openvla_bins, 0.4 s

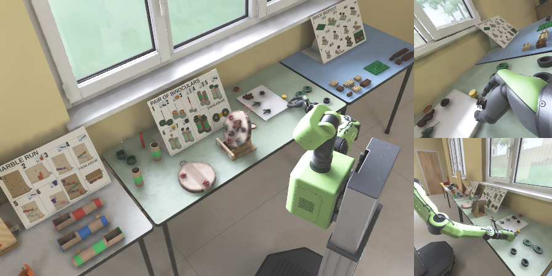R 467 -196 2229, -74 5 67, 50 -62 60, 23, tips 15 20 124, 15 73 125, 6 44 74, -10 41 66. Base. Camera 1480, -6 -71 -70

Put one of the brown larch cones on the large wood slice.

128 128 128 128 128 128 46 128 131 128 129 125 128 128 128 128 128 128 128 128 128 128
